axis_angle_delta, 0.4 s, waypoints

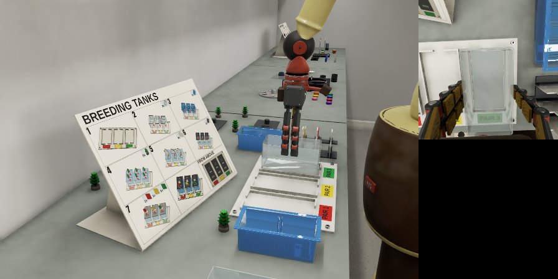R 414 -68 82, 0 0 -100, -34 -94 0, 85. Base. Camera 685 967 479, -3 -94 -34, -100 3 -1

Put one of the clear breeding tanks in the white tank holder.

position: 0.0 0.1 -0.3; rotation: -0.78 -0.58 0.23 0.1; gripper: 9.9
